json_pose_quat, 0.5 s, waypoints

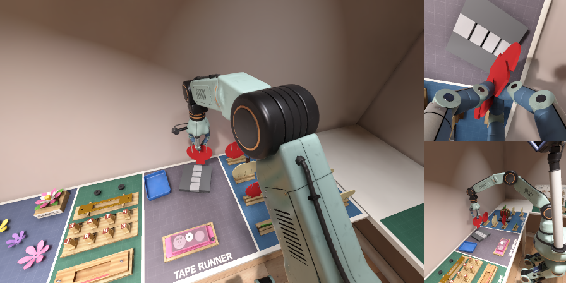R 566 97 185, -1 1 -100, 95 -33 -2, 0, tips 0 -8 147, 6 5 145, -6 5 146. Base. Camera 55 187 689, 71 -20 -68, -28 -96 0
{"arm": {"position": [0.566, 0.097, 0.185], "rotation": [0.009, -0.814, -0.580, 0.002], "gripper": 0.000, "thumb": [0.000, -0.008, 0.147], "index": [0.006, 0.005, 0.145], "middle": [-0.006, 0.005, 0.146]}, "base": [0.000, 0.000, 0.000]}

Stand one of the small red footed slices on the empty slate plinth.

{"arm": {"position": [0.568, 0.117, 0.160], "rotation": [0.011, -0.815, -0.579, 0.000], "gripper": 0.002, "thumb": [0.000, 0.006, 0.139], "index": [-0.008, -0.004, 0.136], "middle": [0.008, -0.006, 0.135]}}
